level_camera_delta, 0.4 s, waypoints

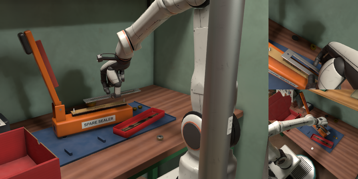R -105 375 1093, 0 100 4, -49 -3 87, 19, tips 24 37 155, 24 92 157, 9 64 90, -14 61 80, -31 59 73. Camera 507, 0 30 95, 100 1 0

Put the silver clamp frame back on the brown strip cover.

R450508472499495501485t501515494i502485493m500500500r500501500l501500500
